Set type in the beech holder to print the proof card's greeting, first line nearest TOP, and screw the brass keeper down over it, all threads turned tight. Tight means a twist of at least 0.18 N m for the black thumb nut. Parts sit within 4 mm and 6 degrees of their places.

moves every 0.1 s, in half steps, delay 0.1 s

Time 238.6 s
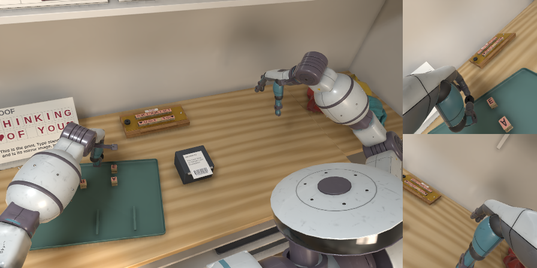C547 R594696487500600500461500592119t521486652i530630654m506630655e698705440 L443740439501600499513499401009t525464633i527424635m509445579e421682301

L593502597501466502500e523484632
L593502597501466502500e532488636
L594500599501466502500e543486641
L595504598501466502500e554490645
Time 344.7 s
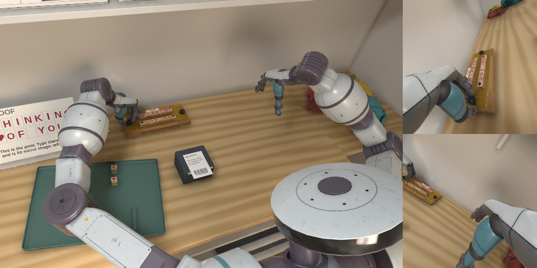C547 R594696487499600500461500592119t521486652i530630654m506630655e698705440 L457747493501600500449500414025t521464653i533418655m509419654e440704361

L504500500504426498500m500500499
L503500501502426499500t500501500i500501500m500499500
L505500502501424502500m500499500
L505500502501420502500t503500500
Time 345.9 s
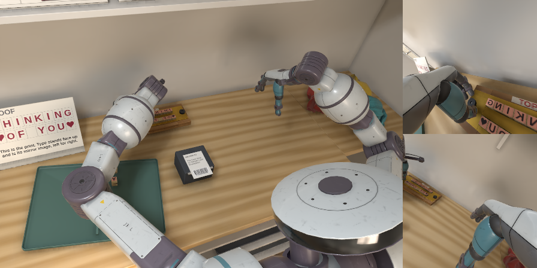C547 R594696487500600500461500592119t521486652i530630654m506630655e698705440 L458747494500600501598500480027t523465653i533417655m509418654e452701376

L500500500497472504500i500505500m500504501
Li500505500
L501500502499498503500i500505500m500505500
Lt500497500i500501500m500501499
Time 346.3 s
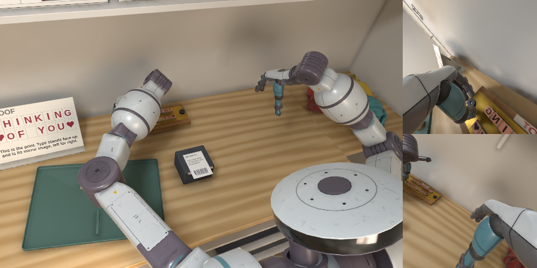C547 R594696487500600500461500592119t521486652i530630654m506630655e698705440 L458747493499600500600501506024t521466653i533422655m509422655e458701383

Lt501493499i500502499m500502498
Lt501489498i500503498m500503498
hold
L499500498500512500500t500496499i500501500m500501500
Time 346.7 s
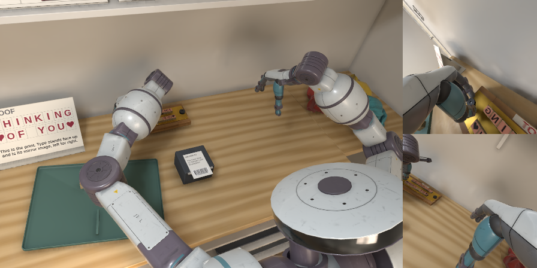C547 R594696487500600500461500592119t521486652i530630654m506630655e698705440 L459747494498600500600502506017t522462652i533425654m509425653e459701384

L499500498500536500500t500498500
L499500498500566500500
L496500497499594498500m500501500e426498418
L496502497501610497500t499497499i500501500m500502500
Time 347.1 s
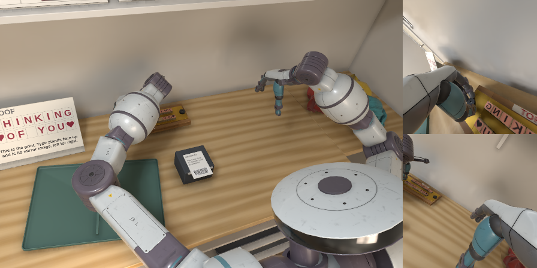C547 R594696487499600500461500592119t521486652i530630654m506630655e698705440 L459747494498600500598502482016t522461652i533426654m509425653e453701378

L496502497501614497500e428500404
L496502497501608497500t499496499i500502500e442494415
L496500497503596496500e456488433
L496502497503588496500
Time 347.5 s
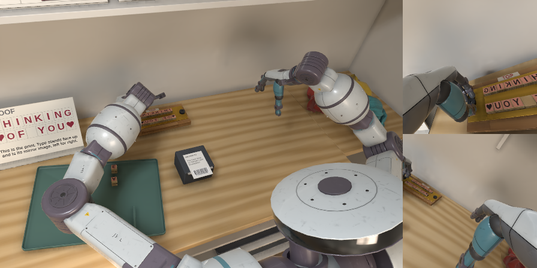C547 R594696487499600500461500592119t521486652i530630654m506630655e698705440 L459746493498600500558501418015t523461652i534425654m509426654e440700361

L496502497503582496500t498497500
L495502498501578497500i499503499
L495502498501574497500e500512496
L496502500501574497500i499504499m500503499
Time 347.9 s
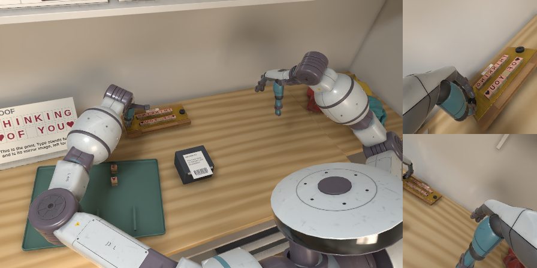C547 R594696487500600500461500592119t521486652i530630654m506630655e698705440 L458746493499600501502501400014t522460653i534425655m509425654e436700354

L496502500501576497500
L496504500499576498500t499497499i499505498
L496504500499578498500
L496502502497584499500i499506498
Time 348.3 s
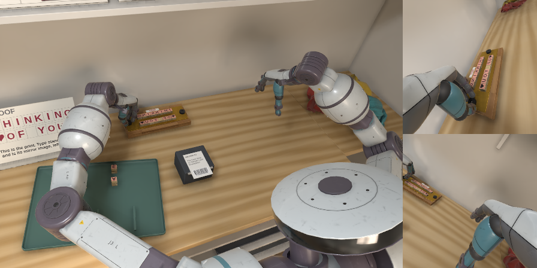C547 R594696487500600500461500592119t521486652i530630654m506630655e698705440 L458746493500600502451502413014t522459653i534424655m509426654e439703359

L496504502498588501500i499505499
L496504502498582501500t500499500i500503500m500502500
L497504499498568501500t500501500i500500499m500499500
L497504499498544501500i500500499
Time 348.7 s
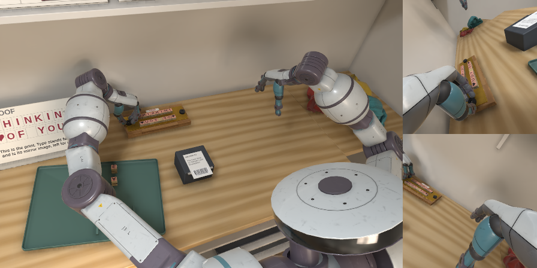C547 R594696487500600500461500592119t521486652i530630654m506630655e698705440 L458746494502600502411502455014t522459652i534424655m509425654e452702377

L497504499496520502500t500502500i500499500m500499500
Lm500498500
L499502498t500503500i499499500m500498500
Lt500504500i499497499m500495500
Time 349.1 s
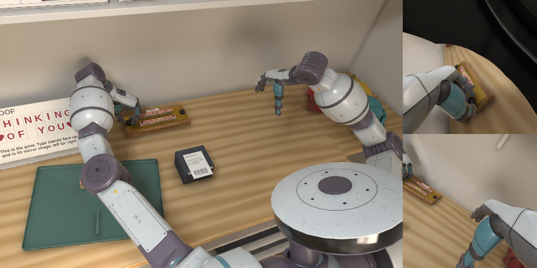C547 R594696487500600500461500592119t521486652i530630654m506630655e698705440 L457746494502600501404502474018t522461653i534421655m509424654e460699385

Lt500503500i499496499m501494500
Lm501494501
hold
L500496500i500501500m500500501
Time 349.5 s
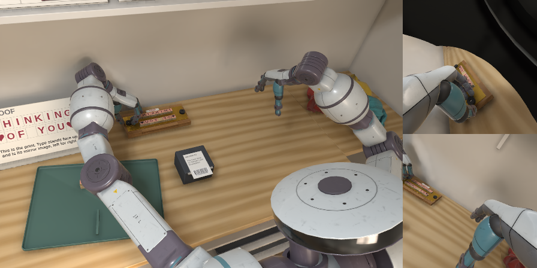C547 R594696487500600500461500592119t521486652i530630654m506630655e698705440 L457747493502600500404502474026t522464653i533418654m509418654e460699385

L500494500t500501500i501500500
L500492500t499502501
L500490500
L500486500
